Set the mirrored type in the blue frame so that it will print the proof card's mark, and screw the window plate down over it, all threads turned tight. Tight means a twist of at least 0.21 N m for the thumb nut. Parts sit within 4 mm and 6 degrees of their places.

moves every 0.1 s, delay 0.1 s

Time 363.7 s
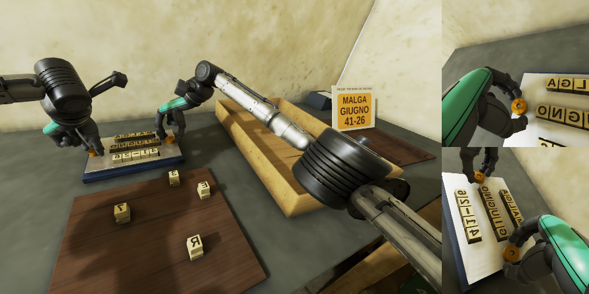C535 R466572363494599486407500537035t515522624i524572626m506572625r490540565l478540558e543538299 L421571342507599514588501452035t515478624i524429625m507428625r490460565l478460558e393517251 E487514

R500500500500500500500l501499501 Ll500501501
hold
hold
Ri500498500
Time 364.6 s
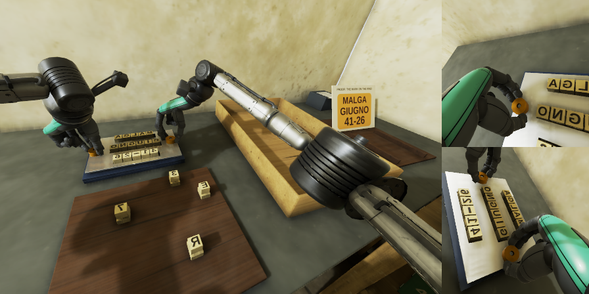C535 R466571363494599487407499536027t515524625i524566626m506568625r490540566l479539560e542538299 L421570343507599513588500453027t515475624i524433625m507433625r490460566l478461560e393517252 E487514

Ri500499500m500495500 Li500505500m500499500
Rt500502500i500497499m500499500 L501500500t500496500i499502500m500503499
Rt501513497i499492498m500495498r500500499l500500499 Lt501486496i498506498m500509497r500500497l501499498
Rt502524493i498487496m499491496r500500497l500500497 Lt501485496i498507497
Rt503530489i497483494m499487494l501500497 Lt502483495i499509497m500509497r500500497l501499497
R501500500499511500500t503529490r500500497 L500500500500510500500t502483495i499509497m500509497r500500497l501500497
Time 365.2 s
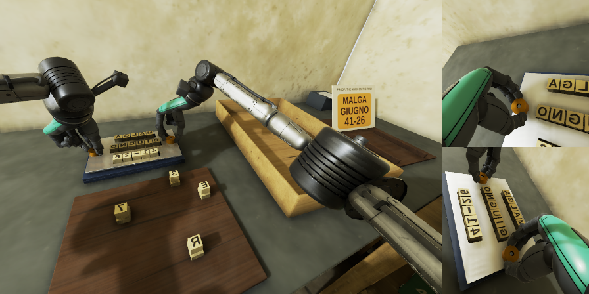C535 R466571363494599487407499536023t515525624i524563626m506564625r490540565l479539559e542538299 L421570343507599513588500453022t515472624i523435625m506434625r490460564l479461558e393517252 E487514

R501500499499529500500t503525492i498485495m500489496r500500497l501501497e533504504 L499500500500526500500r500500497e484502482
R502500498500543500500t503520494i498487496m500491497 L499500501500538499500t501482494i499510497m499510496r500500497l500500498
R502500497500548500500t504523493i498485495m500490496r500500497 L499500501500543499500t501483495i499509498m499509497r500500497l500500498
R501500497499550501500t505527491i497483494m499486494r500500497l500500498 L499500501500544499500t501480493i498510497m499510496l500500498e482509477
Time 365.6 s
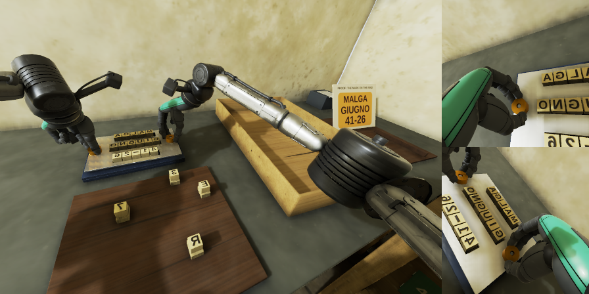C535 R466570363490599489424500564022t513527624i524563626m506564625r490540561l479540555e552538299 L421570342510599510570500429022t516472624i524435625m506435625r490460561l479460555e388517246 E487514

R501500497499553501500t506528491m499485494l500500498e495493500 L499501501500546500500t501482494i498509497r500499497l500499498
R500500497499555500500r500501497l500500498 L500500500500548500500t502478493i498510497m500510496l500499498
R500500498499556500500i496482494l500501498 L500501500500549500500t502475491i499512496m500512495
R500500498499555500500 L500501501500549499500r499499499l500499498
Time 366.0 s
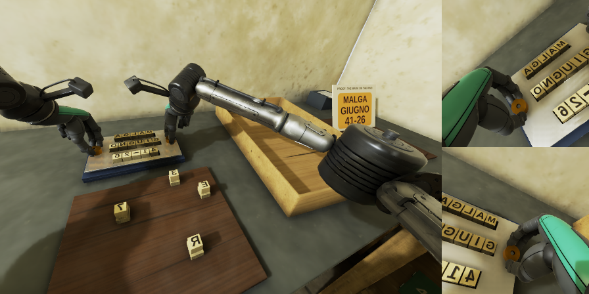C535 R466571363485599498485499599021t513528624i525563626m506564625r491540558l479540553e552536300 L421570342514599501515499401021t516472624i523435625m505435625r490459558l479460553e382522239 E487514

R500499498499544500500t508527490r499501499e459491495 L501500500501538499500
R500499498499524499500 L501500500501521500500t499476491i498513496r500499499l500499499
Ri496483493r499502499l500501499 Lt498475491r500499499
hold
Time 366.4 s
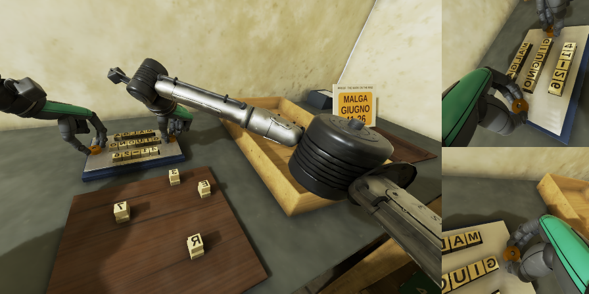C535 R466570363486599507542500591020t512528624i525562626m506564625r490541556l479541551e539533298 L421569342514599495465500406021t518472624i524435625m505436624r490458557l478458551e383526241 E487514

hold
Rt504514496i498491497m500492497 Lt498487496i499507498m501505498
R500498499t499500500i501500500m500499500r500499500l500499501 Lt501500500i500501500m500501500
R500497499500498500500t500499500i500501500m500501500 L501500499t500501500i500499500m500499500
R500497499500494500500t500499500i500501500m500502500 L501499499t500501500i500498500m500499500
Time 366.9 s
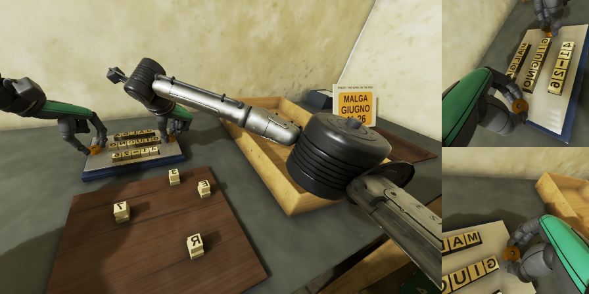C535 R466570362486599507543500590022t513527624i525563626m506565625r490543556l478542551e538532298 L421569342514599495464500407022t518473624i524435625m505435625r490458556l478458551e383526241 E487514

R500498500499477498500t501499500i499502500m500502500 L501498499500499500500t500501500i500498500m500498500
R500499500499460496500t500498500i500502500m500502500 L501498499500494500500t500502500i500497500m500497500
R500500500500448495500t501493500i500510499m500507500r500498502l501499502e534504503 L500499499500481502500t499505500i500496500m500495500r500501504l500501503e497489493
R500501500501444495500t501494500i499509499r500499506l501499505 L500500499500467504500t498504500m501494500
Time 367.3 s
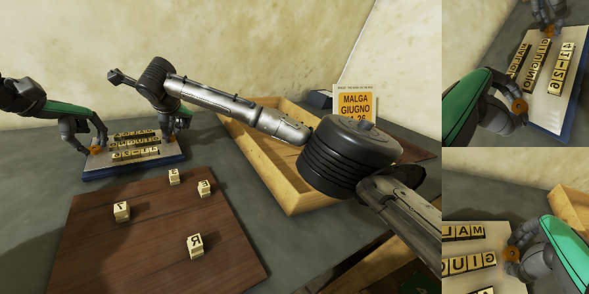C535 R466570362488599502515500599027t513525624i525567626m506568626r490542556l478541551e545533299 L421569342514599495467500406027t518474624i524432625m505433625r490458556l478458551e383526241 E487514

R499499500502443495500t502498500i499505499m500503500r500499505 L501499499501458506500t498503500m501496500r500503504l501502506
R499500500503444496500i499500500r500500504 L502500499500455506500t498501500i500499500m501499500r500501505l500501503
R499501501504445496500i500498500r500500502l500500502 L502499500499455506500r500500504l500500503e515482517
R500501501504448497500r500500502l500500502 L501499500498455505500r500500504l500500502
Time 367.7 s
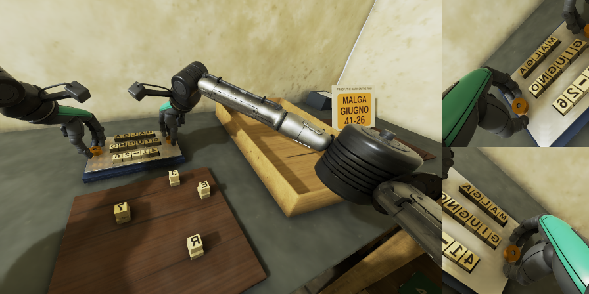C535 R466571363497600497441500581037t514521624i524574625m506573626r490540562l478540556e553537300 L421570342509600501518500402035t516478624i524429625m506428625r490460561l478460556e383521241 E487514

R499501500503464499500i500499500r500500502 L501500500498455505500
Rr500500502l500500502 L502500500497456505500r500500502e532488533
Rr500500502 L502500500497469504500l501500501
R501500500500500500500r500500502l501500501
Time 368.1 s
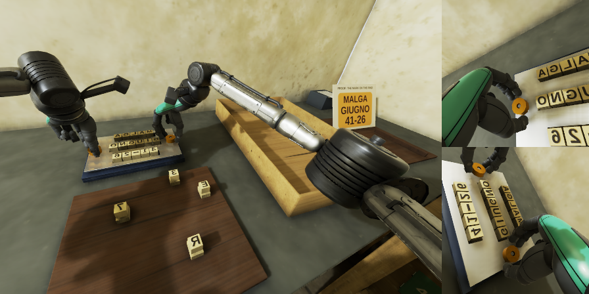C535 R466571363500600500409500542036t515521624i524572626m506572626r490540564l478540558e550539299 L421570342502600501572500430035t515479624i524428625m506428625r490460565l478460558e393515251 E487514

hold
Ll500501501
L500500500500500500500
hold
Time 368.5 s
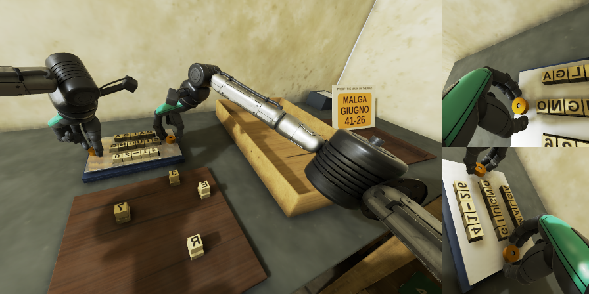C535 R466571363500600500409500542036t515521624i524572626m506572626r490540566l479540559e549539299 L422570343500600500580500440035t515479624i524428625m506428625r490460566l479461559e396514254 E487514

hold
Rt500505500i500494500m500494500 Lt500496500i500504500m500504500
hold
Rt501500500i500494500 Lt500496500i500504500m500504500
Rt501499500i500494500m500494500 Lt500497500i500504500m500504500
Ri500494500m500494500 Lt499497500i500504500m500504500
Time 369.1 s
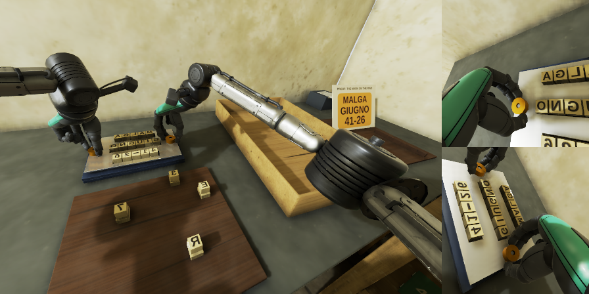C535 R466571363500600500409500542028t514523625i524567626m506566626r490540566l479540559e549539299 L422571343500600500580500440028t516475624i524432625m506432625r490460566l478461559e396514254 E487514

Ri500496500m500497500 Lt499497500i500504500m500505500
Rt501513497i499494498m500495497r500500499 L501499499t500497499i499502499m500502499
Rt503526492i498489495m500489494r500500497l500500498 Lt501483496i498508498m500507497r500500498l500499498
Rt504535487i497483493m500484492 Lt503471489i498514495m499513494r500500497l501500497
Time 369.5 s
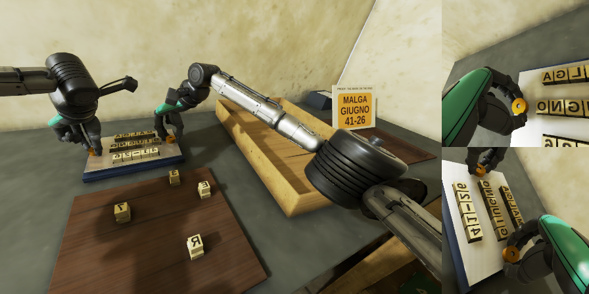C535 R465571363500600500409500542025t515523624i524563626m506564626r490540566l479540559e549539299 L422570343500600500580500440024t515474624i524434625m506434626r490460566l478461559e396514254 E487514

Rt503530489i497485494m500486493r500500497l501500497 Lt504468487i498517494m499516493l501499497
Rt502521494i498489496m499489495r500500497 L500499500500502500500t504468487i498518494m499517493r500500497l501499498
Rt502524492i497487495m499488494l501501498 L500499500500506500500i497518494r500500497l501499498
Rr500500497l500500498 L500499500500509500500l500500498
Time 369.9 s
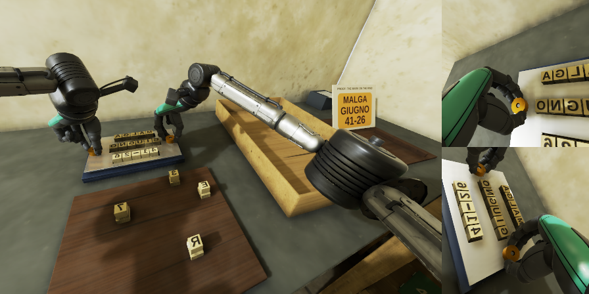C535 R466571363500600500409500542021t515527624i524563625m506563625r490540562l479540556e549539299 L422571342500600500579500439020t515471624i524435625m505435625r490460563l479460556e396514254 E487514

Rt502521493i498488496m500489495l500500498 L500499500500510500500r500500497l500500498
Rr500501497l500500498 L500499500500510500500
Rt502523493r500501497l500501498 L500499500500510500500t501468486r500499497l500499498
Rt503526491i498486495m499487494l500501498 L501499500500510500500
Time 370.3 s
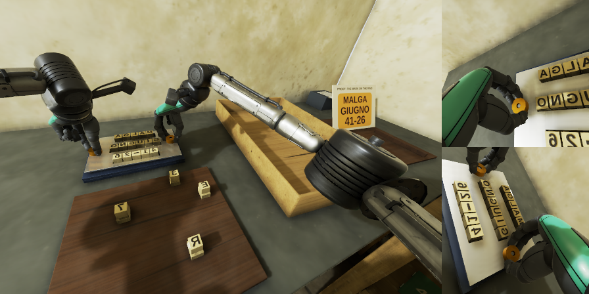C535 R466572363500600500409500542021t515527624i524563625m506563625r490540559l479540554e549539299 L421571343500600500571500429020t518471624i524435625m505437625r490460559l479460554e394515252 E487514

Rt502521493i498489496m500489495r500501498l500501498 L501499500500509500500
L501499500500508500500t498468487m501514494r500499498l500499498
Rr499501499l500501499 L501499500501507499500
Rt502523493i497488496m499488495r499502499 L501499500501507499500
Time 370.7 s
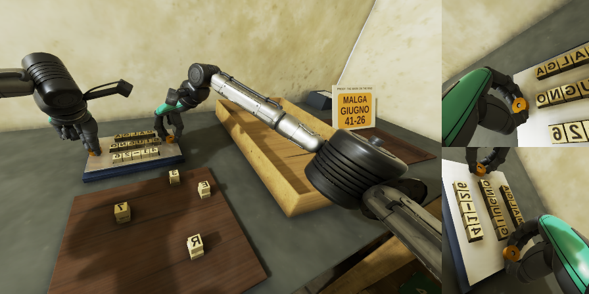C535 R466572363500600500409500542021t515527623i524563625m506563625r490542556l478541551e549539299 L421571342499600500562500421020t520471624i524435625m505437625r490459557l478459552e392516250 E487514

Rt502521493m499489495 L501499501500507500500t496468486r499499499
L502499501500506500500
L502499501500505500500
L501499500500504500500
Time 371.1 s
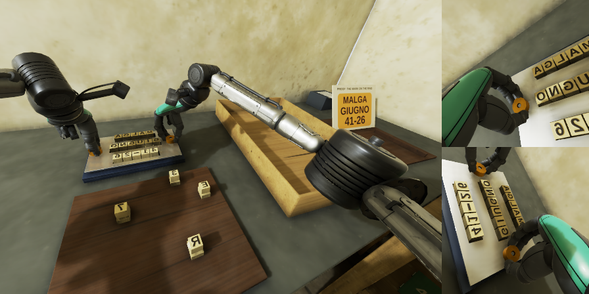C535 R466572363500600500409500542021t515527623i523563625m505563625r490543556l478542551e549539299 L421570342499600500555500417020t519471624i524435625m505437625r490458556l478458551e390516248 E487514

L501499500500503499500t495468486r500499500
hold
hold
L502500500500504500500t494468486
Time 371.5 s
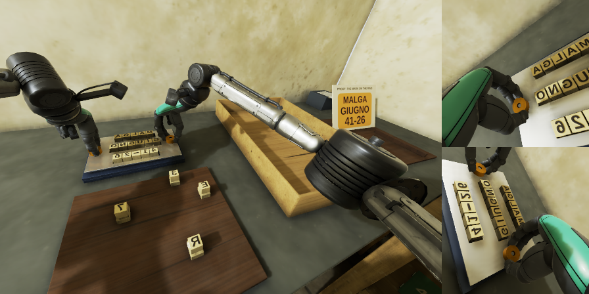C535 R466572363500600500409500542021t515527623i523563625m505563625r490543556l478542551e549539299 L421570342500600500552500415020t519471624i524435625m505437625r490457556l478458551e389517247 E487514

L502500500500506500500
L502500500500506500500
L501500500500506500500
L501500500500506499500t493468486e498498497
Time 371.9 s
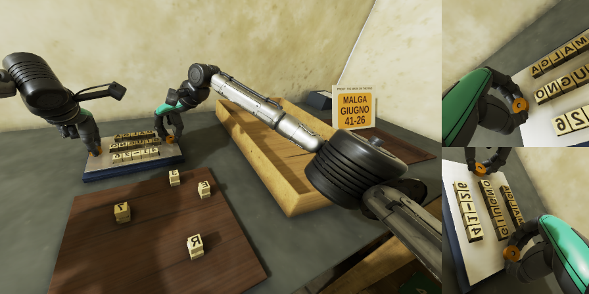C535 R466572363500600500409500542021t515527623i523563625m505563625r490543556l478542551e549539299 L421570342499600500548500412020t519471624i524435625m505437625r490457556l478458551e389517247 E487514

L501500500500505499500
L502500500500504500500
L502500500500504500500
hold
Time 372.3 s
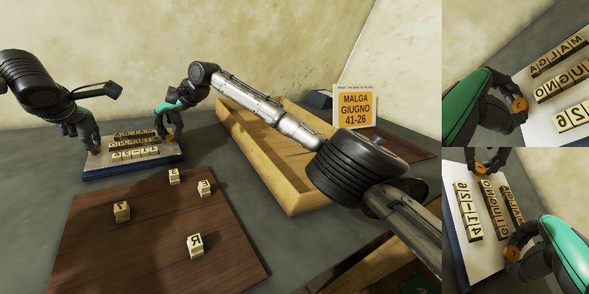C535 R466571362500600500409500542021t515527623i523563625m505563625r490543556l478542551e550538299 L421570342499600500543500410020t518471624i524435625m505437625r490457556l478458551e388516245 E487514

L501500500500503499500t492468486
hold
hold
L502500500500503500500
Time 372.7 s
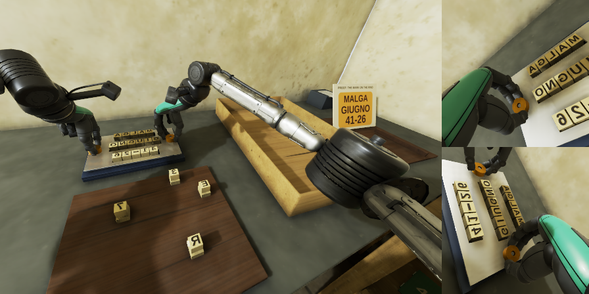C535 R466571362500600500409500542021t515527623i523563625m505563625r490543556l478542551e550539299 L421570342500600500540500408020t518471624i524435625m505437625r490457556l478458551e388516245 E487514

L502500500500505500500
L502500500500506500500t491468486
L501500500500506499500
L501500500500505499500
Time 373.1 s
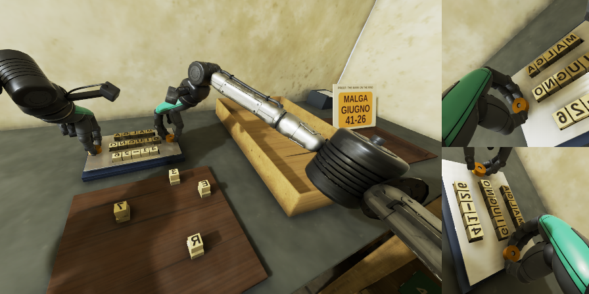C535 R466571362500600500409500542021t515527623i523563625m505563625r490543556l478542551e550539299 L421570342499600500537501407020t518471624i524435625m505437625r490457556l478458551e387516244 E487514

Rt501521494m500489496 L501500500499505499500
L502500500499505500500
L502500500500504500500
L502500500500503500500
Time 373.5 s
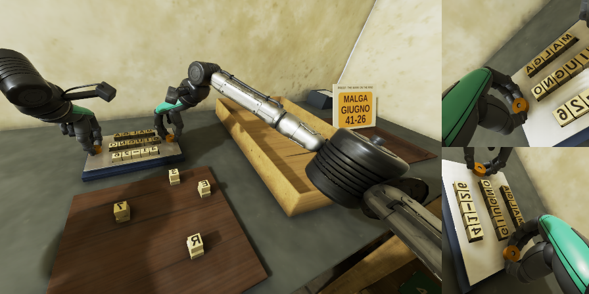C535 R466571362500600500409500542021t514527624i523563625m505563625r490543556l478542551e550539299 L421570342500600500532500405020t517471624i524435625m505437625r490457556l478458551e387517244 E487514

L502500500500503499500
hold
Lt491468486
Rt501521493i499489496
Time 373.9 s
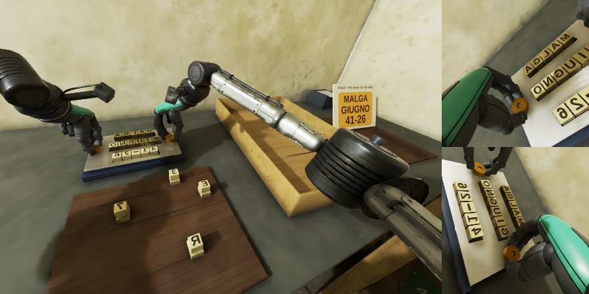C535 R466571362500600500409500542021t514527624i523563625m505563625r490543556l478542551e550538299 L421570342500600500530500405020t517471624i524435625m505437625r490457556l478458551e386517243 E487514

hold
hold
L501500500500504500500
L501500500500506500500
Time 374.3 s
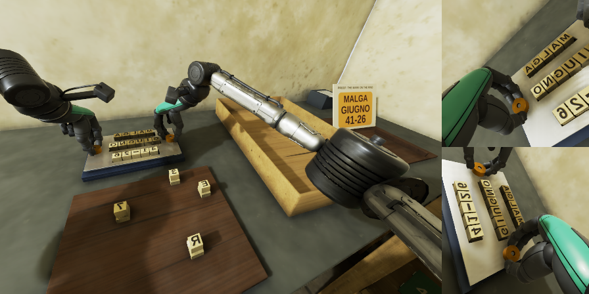C535 R466571362500600500409500542021t514527624i524563625m506563625r490543556l478542551e550538299 L421570342500600500530500405020t516471624i524435625m505436625r490457556l478458551e386517243 E487514

L502500500500507500500
L502499500500506499500
L504500498499506499500t515483494i497519494m499515493
Rt502525491i498488496m500489494 L504499496499505499500t513493499m499514494
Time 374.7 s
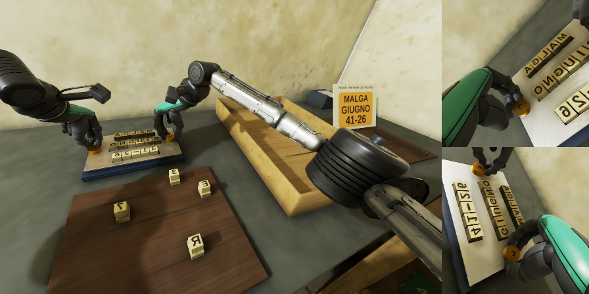C535 R466571362500600500409500542021t515526624i524563625m506563625r490543556l478542551e550538299 L421570343499600501523501403000t504447614i523438625m506441624r490457556l478458551e386518242 E487514

Rt502528490i497486496m500487494 L504499496499504500500t512492498i498518494m499515494
Rt502531488i497485495m500485493 L504500496500504500500t512491497i497519493m500516493
Lt512490496i497520493m500517492
L505501495499502499500t512489495i496520492m500517491
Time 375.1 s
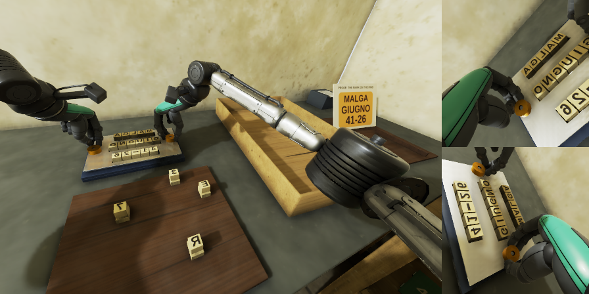C535 R466571362500600500409500542021t515527624i524563625m506563625r490543556l478542551e550538299 L421569343499600501518501402000t506446615i524439625m505441625r490457556l478458551e385518242 E487514

Li497521492m499518491
L505501495t511489495i496522492m498519491
L506501495499501500500t510489495
L506501494
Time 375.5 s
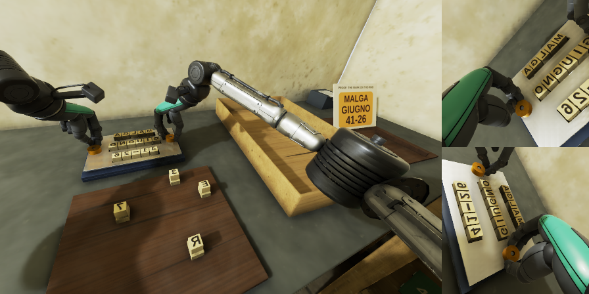C535 R466571362500600500409500542021t515527624i524563625m506563625r490543556l478542551e550538299 L421569343500600501517501401000t508445616i524440626m511441625r490457556l478458551e385518242 E487514

hold
R501498499t501517495i499492497m500492497 L505501494
R501497499t500501500i500499500m500499500 L505500494
R501494499t500499500i500501500m500501500 L505497494
R501490499t500499500i499502500m500502500 L505492494
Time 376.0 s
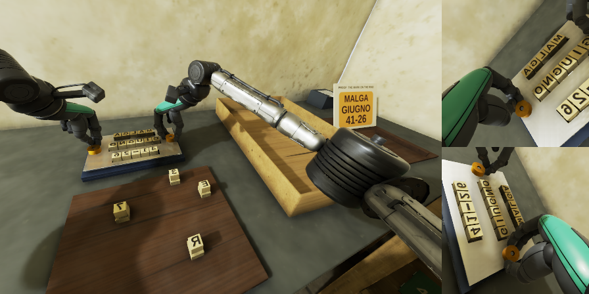C535 R466571362500600500409500542023t515525624i525563625m506564625r490543556l478542551e550538299 L421569343499600501517501401000t508445616i522440626m510441626r490457556l478458551e385518242 E487514

R501484498t500499500i499502500e499490500 L505486494t510487493i497522491m495520490
R501478498t500498500i500502500m500503500 L503479494t509487493
R500478498t500493500i500509500m500509500r500498504l501498502 L500478497t509488494i500510495m496519490
R499481499t500495500i500508500l500499502 L499480500t511486493m499519490
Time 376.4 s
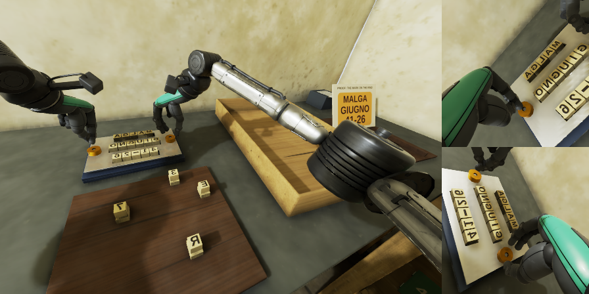C535 R466564363499600500409499542027t515524624i524566625m506566625r490543556l478542551e549535300 L422564342499600500516500401000t507447617i518456621m505443626r490457556l478458551e385517242 E487514

R500486500r500498507l501498505 L500486501t508510507i505491505m503506499r500503510l501503509e501494500
Rr500500504l500499503 L500492500i504490506e501495499
Rr500500504l501498504 Lm500505498e501497499
Rl501499503 Lt506496499i500501500m499512494r500500501l500500501
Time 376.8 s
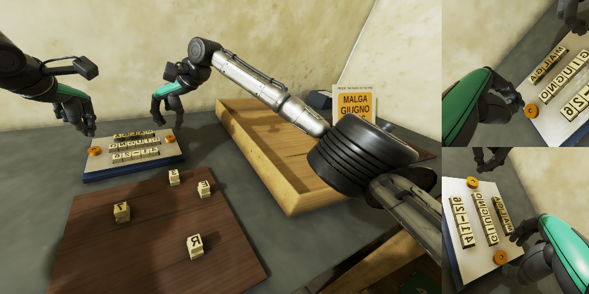C535 R466560363500600500409500542039t515519624i524574625m506574625r490541562l478540555e548533299 L422559342500600500516500401000t511450621i523452624m507443628r490460564l479461558e386515242 E487514

R499500500r500500502 Lt504499500i500501500m499509496r500500497l501500497
Rr500500502l500500502 Lt503502500i500499500m499506497l501500497
Lt503503501r500500497l501500497
Lr500499498l500499498
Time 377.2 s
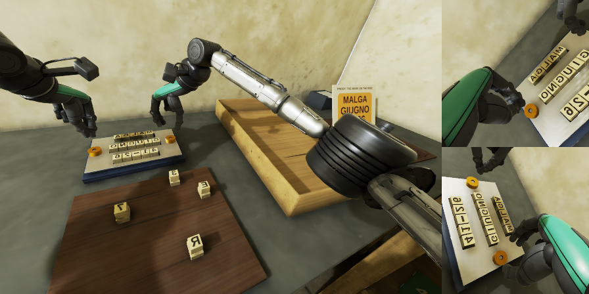C535 R466560363500600500409500542039t515519624i524574625m506574625r490541565l479539558e548533299 L422559342500600500516500401000t512453622i523451624m506444627r490460563l479461557e386515242 E487514

Rr500499501l500500501 Lt503503501i501497501m500504498
Lt503512502i502490502m500496499r500500501l500500501
Lt503523502i502480502m500486499r500501503
Lt502526501i502478501m500484499r500501505
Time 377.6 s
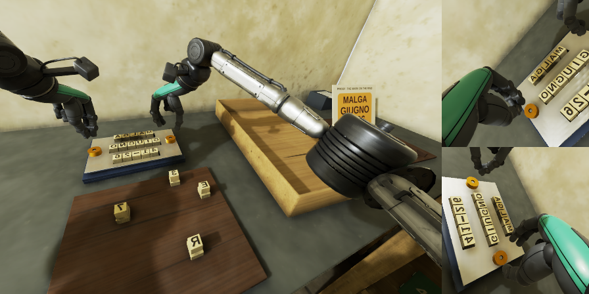C535 R466560363500600500409500542039t515519624i524574625m506574625r490540566l478539560e548533299 L422559342500600500516500401000t514459623i524445626m506444626r490460562l479461556e386515242 E487514

Li500484500m500484500r500499503l500500502
Li499492499r500500502
Lt500503500l500500502
Lt500500501m500500499l500500502
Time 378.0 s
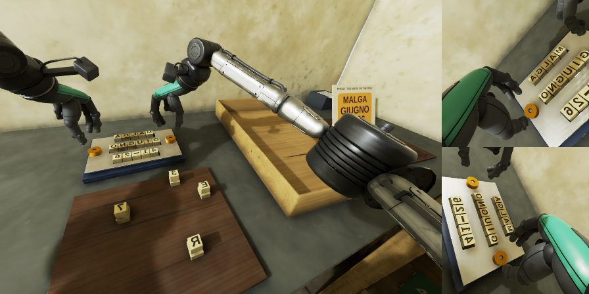C535 R466560363500600500409500542039t515519624i524574625m506574625r490540566l478539560e548533299 L422559342500600500516500401039t515481623i525426626m506426626r490460566l479461558e386515242 E487514

Li499500500
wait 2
R500502500 L500502499500493500500
R501504500 L500505499500487500500
R501506500 L501506499500483500500
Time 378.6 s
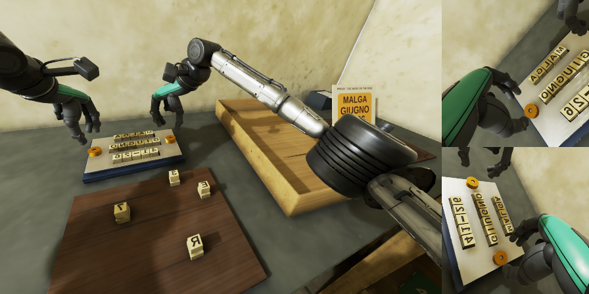C535 R466560363500600500409500542039t515519624i524574625m506574625r490540566l478539560e548533299 L421560342500600500519500402039t515480625i523426625m506426625r490460566l479461560e386515242 E487514

R501506500 L501506499500483500500
R500506499 L501506499500483500500
R500506499 L500508499500484500500
R500511500 L500512499500489500500
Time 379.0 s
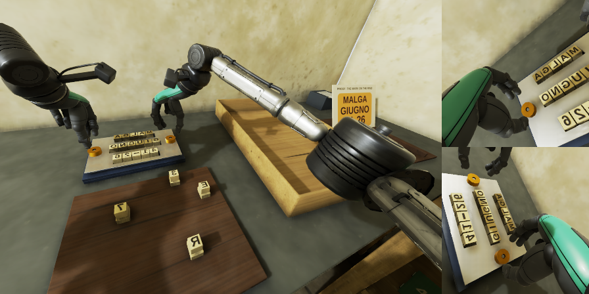C535 R466563363500600500409500542039t515519624i524574625m506574625r490540566l478539560e548534299 L422562342500600500541500409039t515480625i523426625m506426625r490460566l479461560e388514245 E487514

R501515500 L500516499e501501502
R501516500 L500516500
R500513499 L500513500
R499509499 L501509500
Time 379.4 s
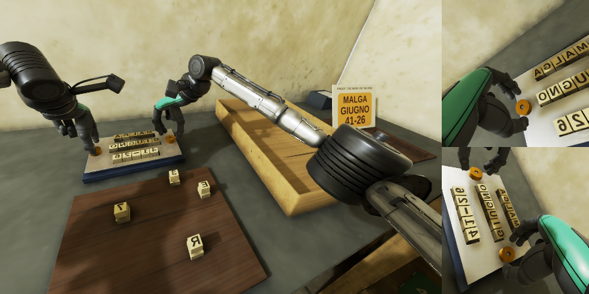C535 R466568363500600500409500542039t515519624i524574625m506574625r490540566l478539560e549537299 L422568342500600500550500414039t515480625i523426625m506426625r490460566l479461560e389515246 E487514

R500506500 L500506499
hold
hold
hold
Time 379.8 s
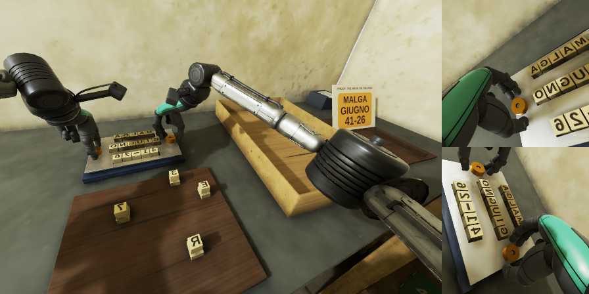C535 R466571363500600500409500542039t515519624i524574625m506574625r490540566l478539560e550539299 L422571342500600500550500413039t515480625i523426625m506426625r490460566l479461560e389516247 E487514

Rt500502500i500497500m500497500 Lt500497500i500503500m500502500
Rt500504500i500495500m500495500 Lt500495500i500505500m500504500
Rt500504500i500495500 Lt500495500i500505500
Rt500504500i500495500m500495500 Lt500495500i500505500m500504500
Rt500503500i500495500m500495500 Lt500495500i500505500m500504500
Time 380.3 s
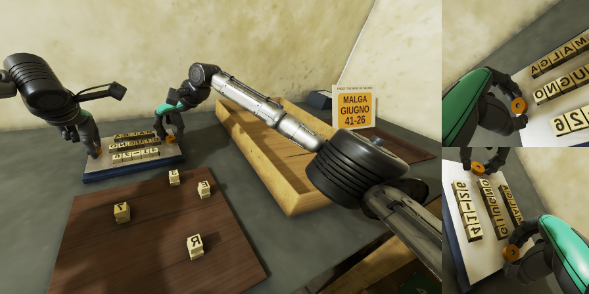C535 R466571363500600500409500542031t515522624i524569625m506569625r490540566l478539560e550539299 L422571342500600500550500413030t515476625i523431625m506430625r490460566l479461560e389516247 E487514

Rt500503500i500495500m500495500 Lt500496500i500505500m500504500
Rt500503500i500499500m500495500 Lt499500500i500505500m500504501
Rt500504501m500501500 Li500500499m500504501
Rm500501500 L501500500m500502500
Rt500505499i499495499m500495498 Lt501485496i499508498m500505497r500499499l500500499
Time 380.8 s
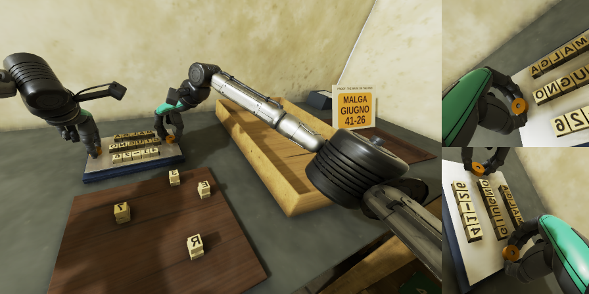C535 R466571363500600500409500542025t515525624i524566626m506565626r490540566l478539560e550539299 L422571342500600500550500413025t515475625i524434626m506434626r490460566l479461560e389516247 E487514

Rt501517495i498488497m499488496r500500497l501501498 Lt503474492i498514497m500509495r500500497l501500497
Rt502523491i498485495m499485494 Lt503477493i499512497
Rr500500497l501501497 L500499500500501500500t503475491i498513496m499511495r500500497
Rt503524492i498486496m500486495r500500497l501500497 L500499500500504500500m499511496r500500497l501500498
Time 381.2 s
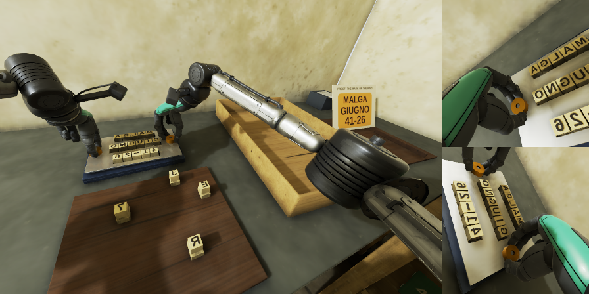C535 R466571363500600500409500542021t515528624i524564625m506564625r490540564l479539558e550539299 L422571342500600500550500413021t515472624i524436625m506435625r490460564l479461557e389516247 E487514

Rr500500497 L500499500501507500500r500500497l501500498
Rr500500497l500500498 L500499500501509500500m500510496r500500497l500500498
Rt503527490i498485495m499485493r500500497l500500498 L500499500500509500500r500500497l500500498
Rt503530488i497483494m499483492l500500498 L501499500500509500500t502472490i498515495m500511495l500500498
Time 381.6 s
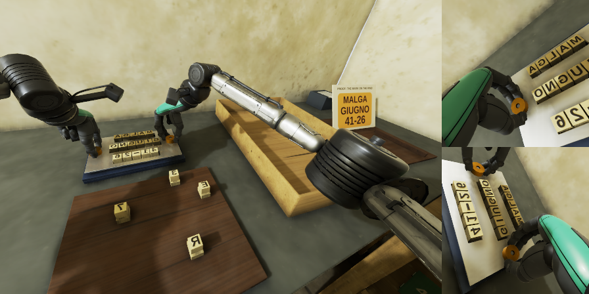C535 R466571363500600500409500542021t515528624i524564626m507564626r490540561l479539555e550539299 L422571342500600500543500410021t516472624i524436625m505436625r490460560l479461555e388517245 E487514

Rt504533486i497481493m499482491r500501497l500501498 L501499500500508500500t501469487i498517494m500512494r500499498l500499498
Rm499482492l500501498 L501499500500507500500t501465486i498518494m500513494l500499498
Rt503526491i498485495m499485494r500501498l500501498 L501499500500506500500i497518493r499499498
Rt502523492i497487496m499487495r500501498 L501499500500506500500r499499499l500499499
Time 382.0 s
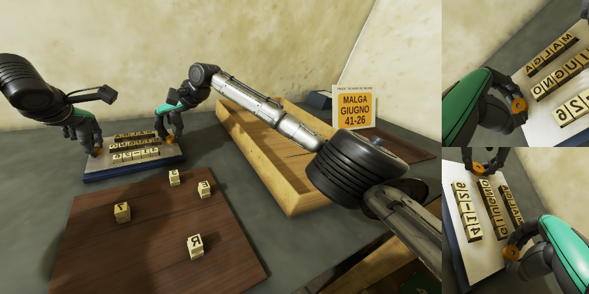C535 R466571363500600500409500542020t515528624i524564625m506563625r490541558l478540553e550539299 L422571342500600500533500406020t518472624i524436625m505437624r491460558l479460552e387518244 E487514

Rl500501499 L501500500500505500500t499466485
Rt503527490i497485495m500485494r500502499 L501500500500504500500
Rt502524492i498486495m500487494 Lt498467485i498519493r500498499l500499499
hold
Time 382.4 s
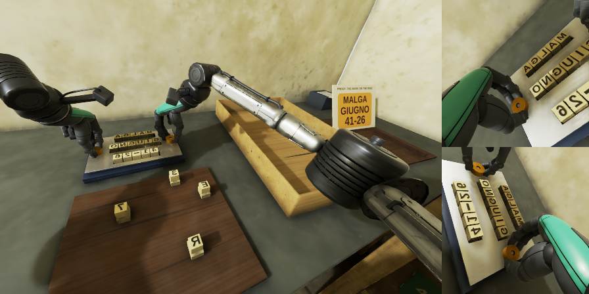C535 R466571363500600500409500542021t515528624i524564626m505564626r490542556l478541551e550539299 L422571342500600500527500404020t519471624i523435625m505437624r490459557l478459552e386518243 E487514

Rt503525491i498485495m500486494 L501500500500501500500t497467486i498520493
Rt503529489i497484494m500484493
Rt504532487i497483494m500483492 Lt496467486
Rt504533486i496482493m499482492
L501499500500502500500
L501499500500503500500t495467486
L502500500500504500500
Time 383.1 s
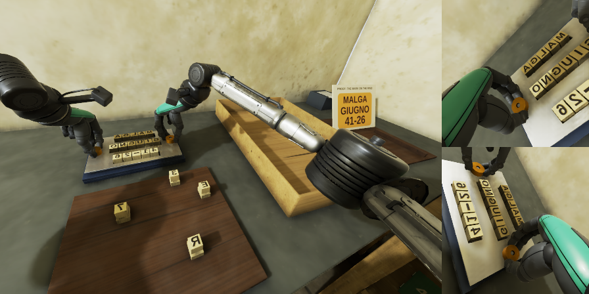C535 R466571363500600500409499542020t515528624i523564625m506563626r490543556l478542551e550539299 L422571342500600500525500403020t519471624i524435625m505437624r490457556l478458551e386518243 E487514

L502500500500504500500
L502500500500504500500t494467486
L501500500500504500500
Rt502526491i498485495m499486494 L501500500500504500500t493467486
